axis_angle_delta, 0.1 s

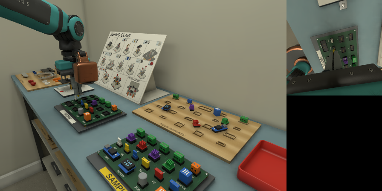R 608 161 71, 0 0 -100, 97 -26 0, 2. Camera 216 -405 313, 77 52 -38, 56 -83 0

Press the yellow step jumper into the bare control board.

position: 0.0 0.0 -1.5; gripper: 0.0
